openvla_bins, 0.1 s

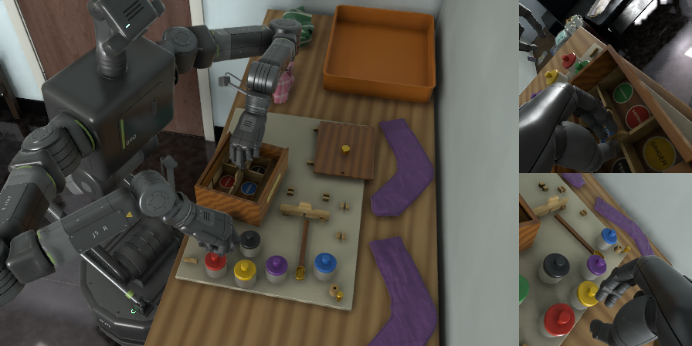R -93 154 1106, 0 67 74, 100 -2 2, 22, tips 14 28 124, 23 65 125, 6 65 126, -10 41 66, -21 39 59. L -43 -35 1354, 1 69 73, 40 -67 62, 8, tips 15 -36 124, 24 -59 125, 5 -58 125, -10 -43 56, -22 -41 51. Camera 1074, 0 -66 -75

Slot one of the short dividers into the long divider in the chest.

137 124 135 128 118 117 58 128 128 128 128 128 128 128 128 128 128 128 128 128 128 128 133 120 123 128 125 124 44 128 128 128 128 129 128 129 127 128 128 129 131 128 128 130
